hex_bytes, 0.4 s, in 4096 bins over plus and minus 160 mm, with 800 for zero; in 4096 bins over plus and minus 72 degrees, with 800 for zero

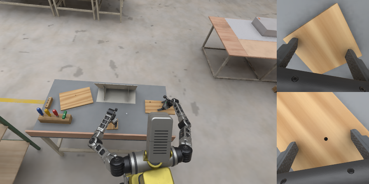R 377 1406 894, -48 84 26, 47 0 88, 102. L -119 1409 672, 0 100 0, 77 0 -64, 92. Base. Camera 1437, 8 79 60, 100 -10 0

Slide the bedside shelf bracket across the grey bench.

9458046018008008001999A2A2F80D8017FF6D4294800800800
